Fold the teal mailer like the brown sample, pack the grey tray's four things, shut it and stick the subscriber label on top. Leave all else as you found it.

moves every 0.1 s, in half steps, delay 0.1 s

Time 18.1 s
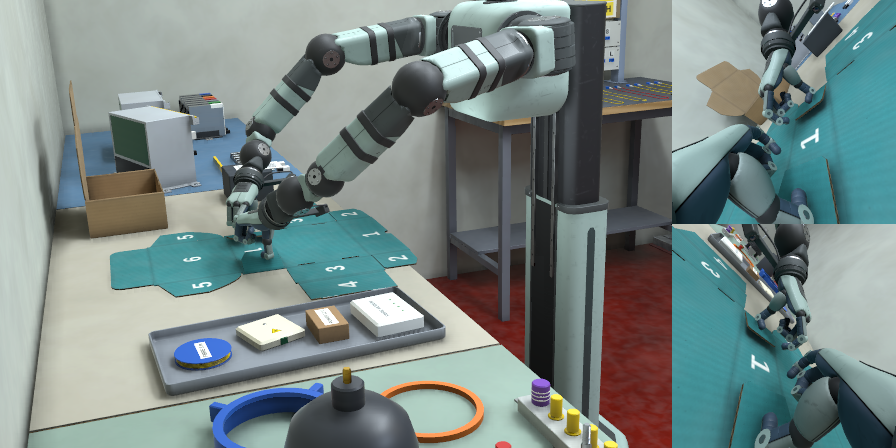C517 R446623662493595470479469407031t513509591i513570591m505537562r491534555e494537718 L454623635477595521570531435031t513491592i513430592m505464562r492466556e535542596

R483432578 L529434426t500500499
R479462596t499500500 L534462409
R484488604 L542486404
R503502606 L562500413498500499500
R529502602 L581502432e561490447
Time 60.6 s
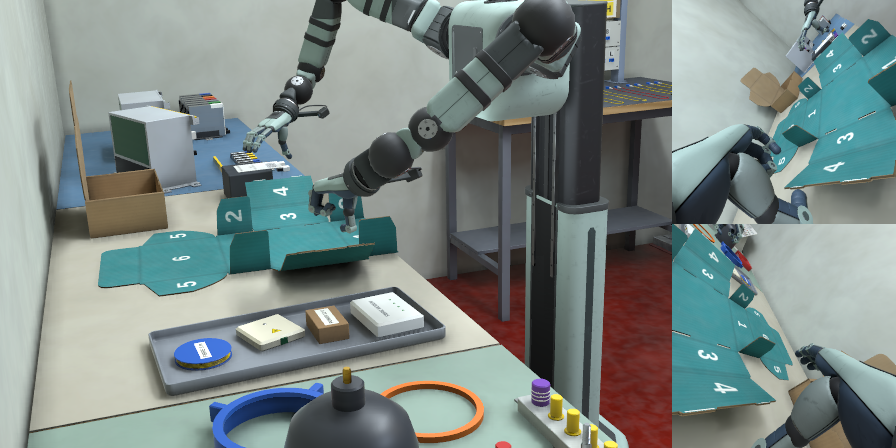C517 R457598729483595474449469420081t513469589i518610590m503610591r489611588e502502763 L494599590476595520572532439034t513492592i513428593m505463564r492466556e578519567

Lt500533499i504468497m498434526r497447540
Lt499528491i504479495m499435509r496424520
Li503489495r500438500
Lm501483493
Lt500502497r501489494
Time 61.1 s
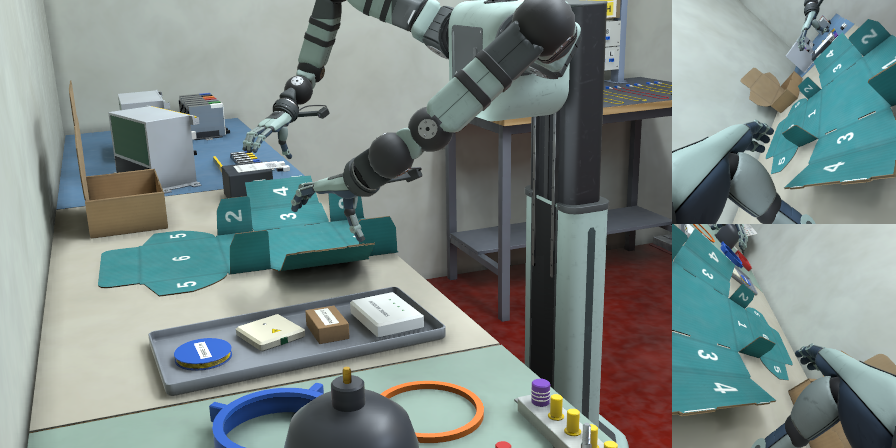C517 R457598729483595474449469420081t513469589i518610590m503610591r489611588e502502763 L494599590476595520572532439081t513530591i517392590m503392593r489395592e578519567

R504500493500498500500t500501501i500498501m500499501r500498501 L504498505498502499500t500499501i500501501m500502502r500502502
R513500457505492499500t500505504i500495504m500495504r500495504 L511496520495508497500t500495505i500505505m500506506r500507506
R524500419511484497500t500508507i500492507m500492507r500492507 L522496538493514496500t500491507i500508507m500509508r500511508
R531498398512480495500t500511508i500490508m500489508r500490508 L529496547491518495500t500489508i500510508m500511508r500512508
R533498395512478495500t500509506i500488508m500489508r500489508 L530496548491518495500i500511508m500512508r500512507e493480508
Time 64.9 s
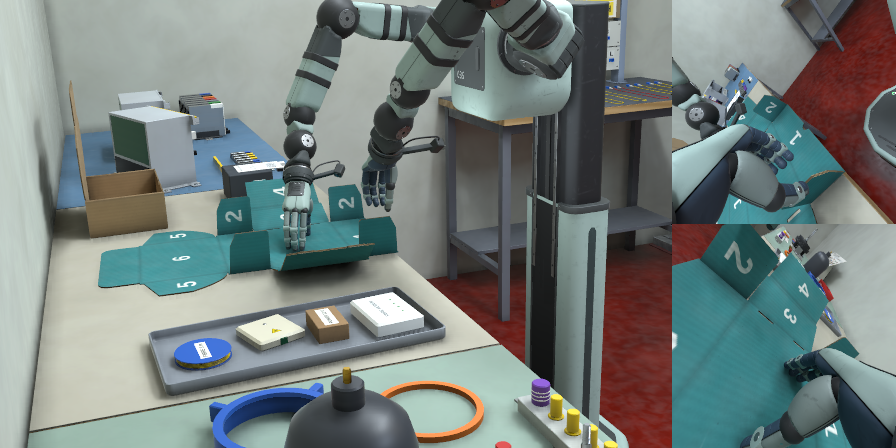C517 R477626658499600496489496401081t513490603i518590604m503590606r490590602e501520705 L519604635499600500529500404027t513481604i517441605m504441605r489439602e559502582

Rt497504500m499505500
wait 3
Rt498502501i500498501m499500500 L498520499
Rt499506502i500495502m500497500 L498540499
Rt500512503i500492503m500495501 L500552500
Rt500514503m500497501 L499548502
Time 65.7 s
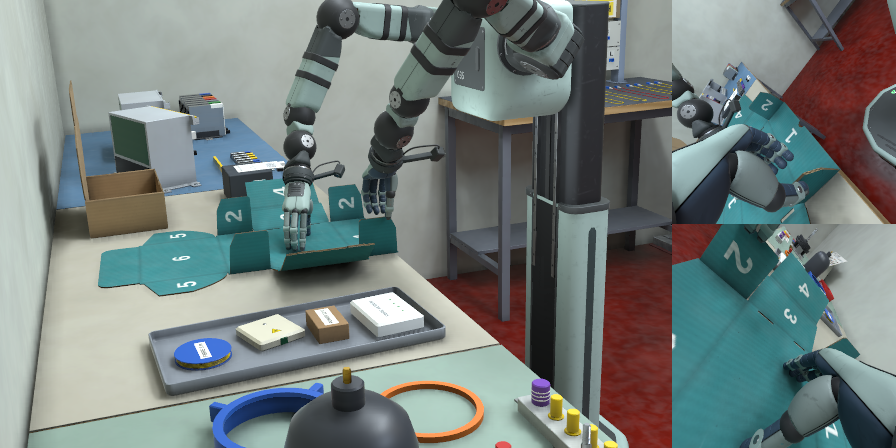C517 R477627657499600496489496401081t513488602i518586605m504588604r490590602e501520705 L519610635499600500530500404027t513481604i517441605m504441605r489440602e555507582

Rt499512504i500498501m500499502 L501530503
Rt499509503i500502499m500500501
Rt499507502i500503499
Rt499505501i500503499m500500501 Lt500499500i500501500m500501500r500501500
Rt499504501m500501501 Lt500496500i500505500m500505500r500505500
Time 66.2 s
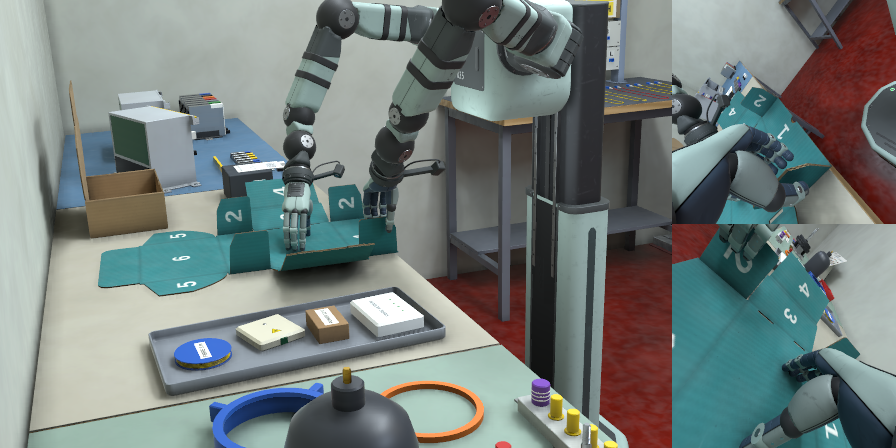C517 R477627657498600496489496401081t513489603i518586605m504588604r490590602e501520705 L519614635499600500530500404027t513480604i517441605m504441605r489440602e553509582

Rt499504501i500502499
Rt499503501 Lt500496500i500505500m500505500r500504500
Lt500496500i500505500m500505500r500505500
Ri500501500 Li500505500m500505500
Rt499503501i500501500 Lt500497500i500505500m500505500r500504500
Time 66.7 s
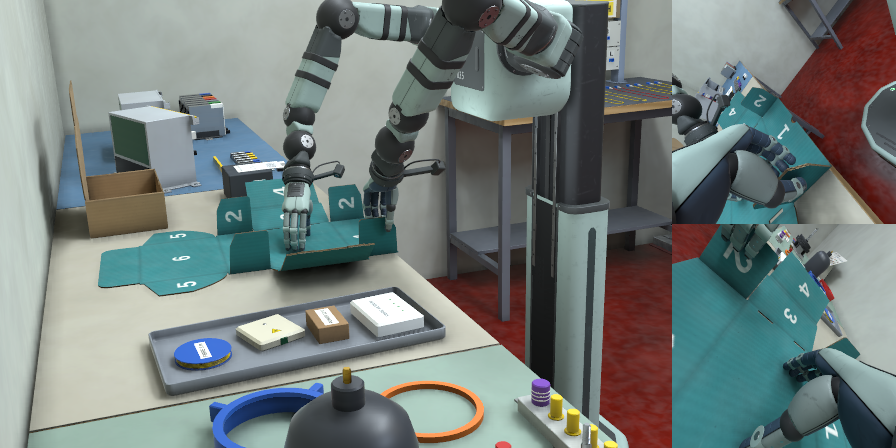C517 R477627657498600496489496401081t513488603i518588604m504588604r490590602e501520705 L519614635499600500530500404014t513475604i517448605m504448605r489447602e553509582

Lt500496500i500505500m500505500r500505500
Lt500496500i500505500m500505500
Lt500496500i500505500m500505500r500505500
Lt500496500i500506500m500505500r500505500
Lt500496500m500504500r500505500
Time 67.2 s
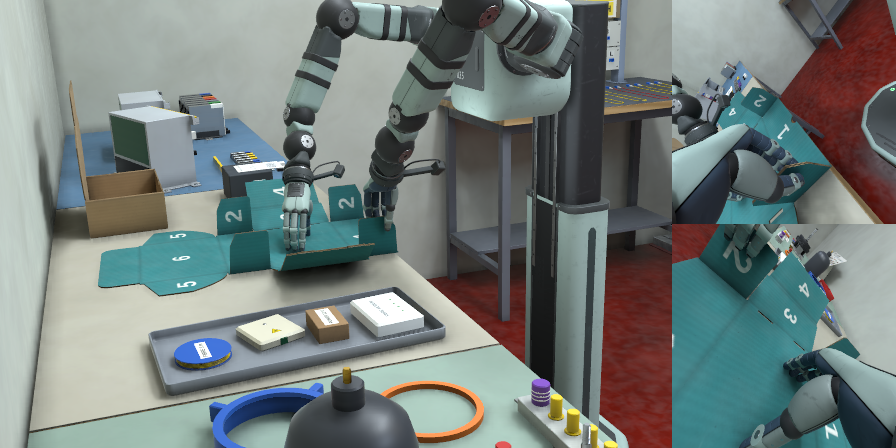C517 R477627657498600496489496401081t513488603i518588604m504588604r490590602e501520705 L519614635499600500530500404003t513471604i517455606m504455605r489452602e553509582

Rt499502501 L496498500t500498500m500501500r500505500
L479486497499500502500t500492497i500505498m500502498r500507500
L457474494499500506500t501484493i499508496m500504497
L445472491498500508500t502478490i499511494m500505496r501504498e499490506
L439478490498500508500i499510495m500504498r502506497
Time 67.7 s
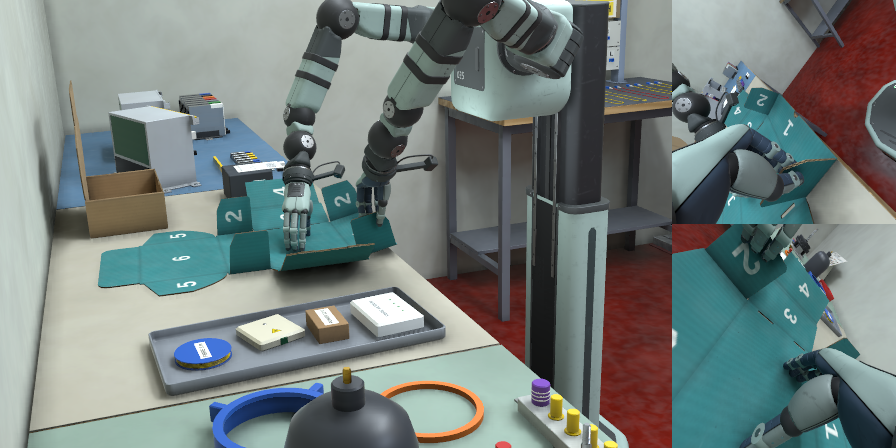C517 R477627657498600496489496401081t513488603i518588604m503588604r490590602e501520705 L514611635497600500529501404000t514469604i517458605m503457604r488457604e553508583

L434486490498500508500m500505498r502507497
L430498489497500510500t500480492r501505497
L432512490498500511500r501506497
L436524491499500509500
L443536490498498508500
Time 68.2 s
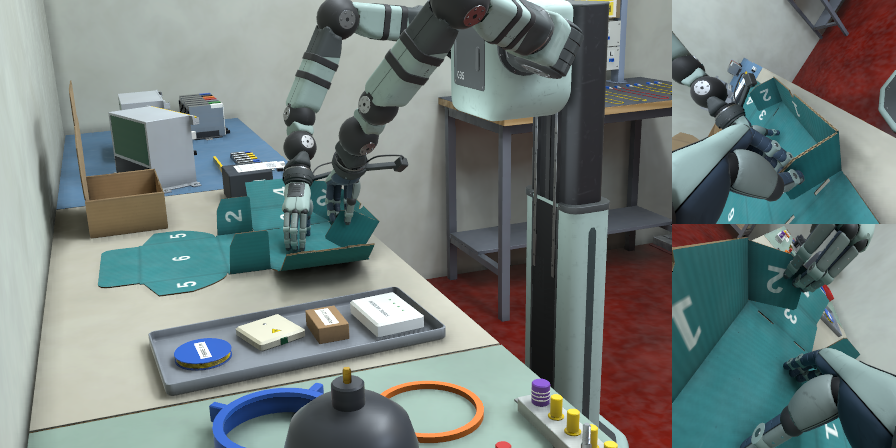C517 R477627657498600496489496401081t513488603i518588604m503588604r490590602e501520705 L499610632490599498529501404000t515469604i518459605m502457605r489458603e549509586

L453542494498498508500
L470532496t499480491r500502499
Lt500485494i499507497m501505497
Lt500495498i499502499m501502499r500501500
Lt501501500i500499500m500501500r501500500
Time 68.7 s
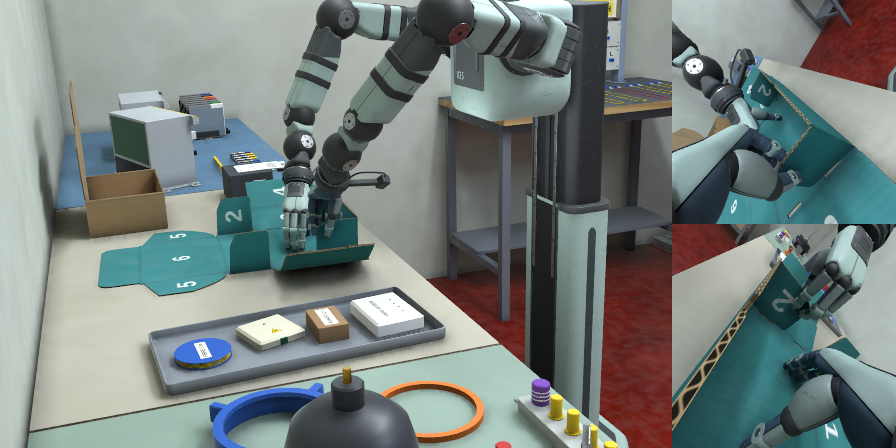C517 R477627657498600496489496401081t513488603i518588604m504588604r490590602e501520705 L491615631486599497529502404000t513468604i519458605m502456606r489460602e544515588

Lm500500499r500499500
Lt501501500i500499500m500499500
Li500499500m500498500r500498500
Lt500503500i500497500m500496500r500496500
Lt499505500i500492500m500493500r500493500
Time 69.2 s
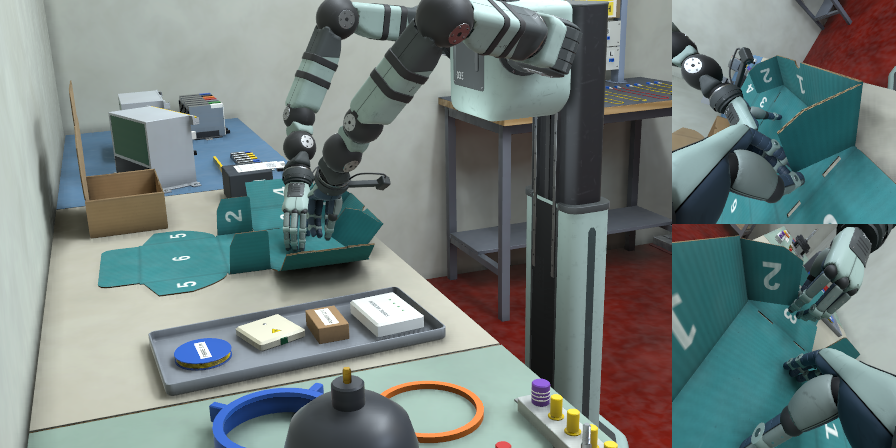C517 R477627657498600496489496401081t513488603i518588604m504588604r490590602e501520705 L490616630486599497529501404002t514470604i518456605m503455606r490459602e544516588

Lt499504500r500490500
Lt499501500
L494498499m501498500r500494500
L470482492497500505500t499503500i499495500m501496500r500493500
L444466486497500510500t499507500i499492500m501492500r500491500
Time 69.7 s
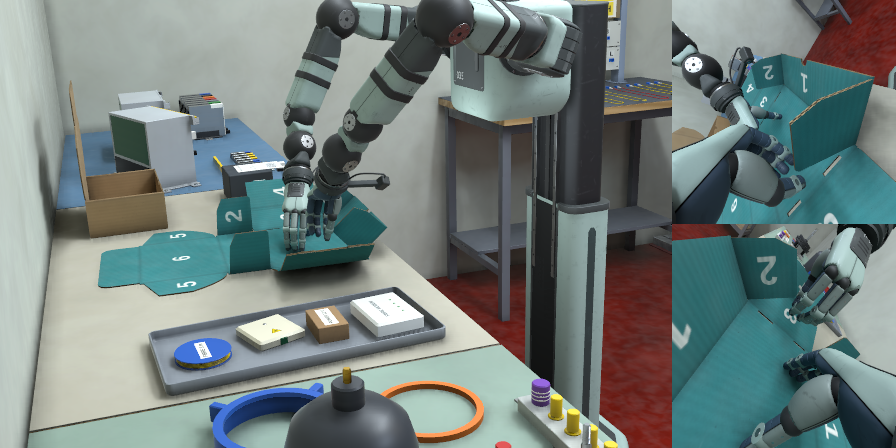C517 R477627657498600496489496401081t513488603i518588604m504588604r490590602e501520705 L488614629485599496529501404014t513474604i518448605m503447605r490447602e543515588

L431458483497500512500m500493500
L428460484497500512500t500505500
L425466482496500514500
L421474480496500514500
L420488479497500512500
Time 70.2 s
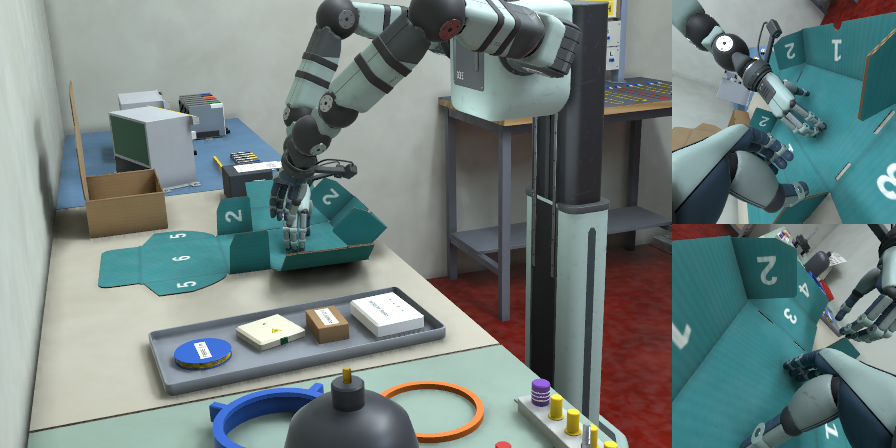C517 R477627657498600496489496401081t513488603i518588604m504588604r490590602e501520705 L469605624473596494529502404027t513481604i517441605m503441605r490440602e540515593

L421502480497500512500
L436532486496500514500
L455554490496500514500
L477544496
hold
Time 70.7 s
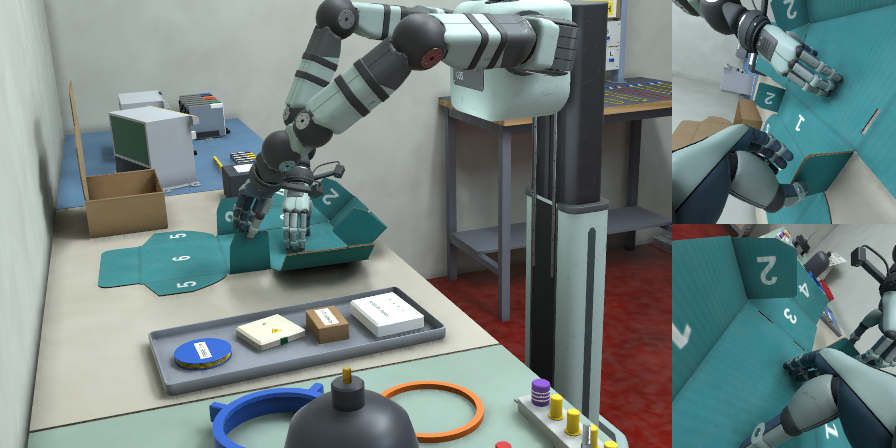C517 R476627657498600496489496401081t513488603i518588604m504588604r490590602e501520705 L454612620464593491529502404028t513481604i517441605m503441605r490440602e534527597

hold
hold
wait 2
L498502499
hold
hold
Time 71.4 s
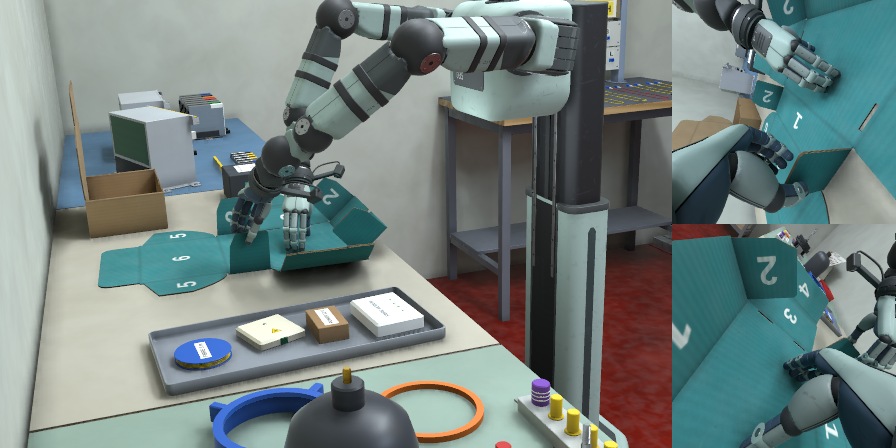C517 R477627657498600496489496401081t513488603i518588604m504588604r490590602e501520705 L454612620463593491529502404028t513481604i517441605m503441605r490440602e534528597

hold
L499504497
L500508496t500498500m500502500r500501500
Lt500495500i500504500m500505500r500505500
Lm500505500
Lt500496500m500505500r500504500
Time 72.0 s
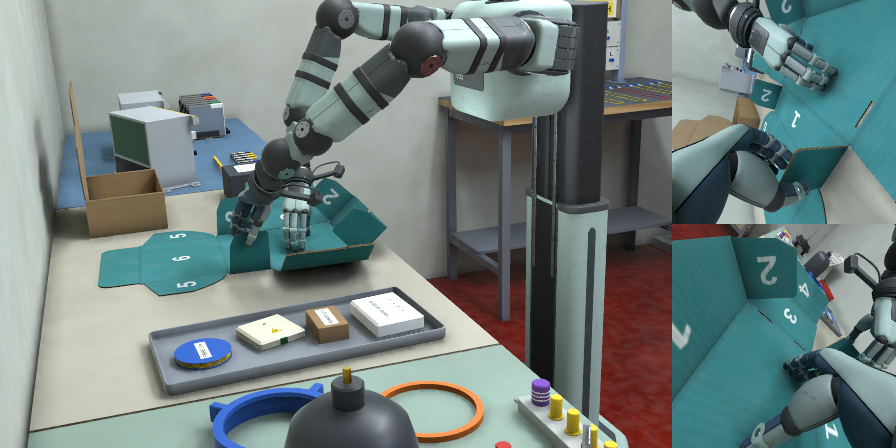C517 R477627657498600496489496401081t513488603i518588604m504588604r490590602e501520705 L454613620463593491529502404023t513478604i517442605m503443605r490442602e534528597

Lt500496500i500504500m500505500r500505500
Li500504500m500505500
Lt500497500m500505500r500505500
Lt500496500i500504500m500505500r500505500
Lt500496500i500504500m500505500r500505500
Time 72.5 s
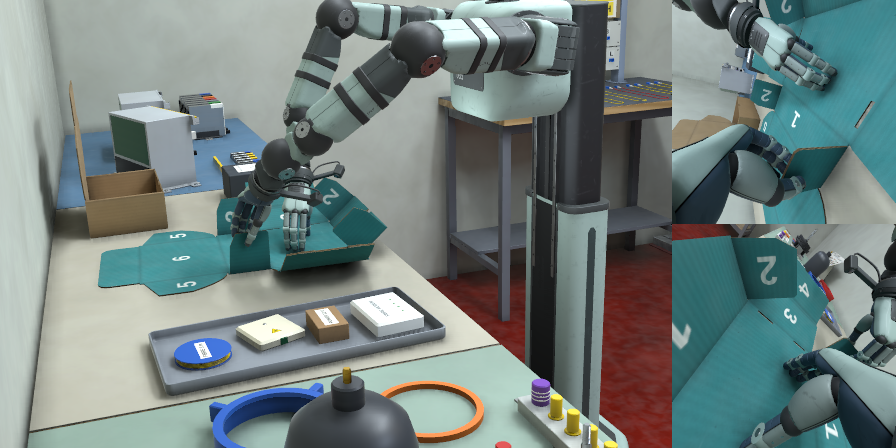C517 R477627657498600496489496401081t513488603i518588604m504588604r490590602e501520705 L454613620463593491529502404012t513474604i517448605m503451605r490449602e534528597

Lt500496500i500504500m500506500r500505500
Lt500496500i500504500m500505500r500505500
Lt500496500i500504500r500505500
Lt500501500i500504500m500501499
Lt500501500i500505500r500501500
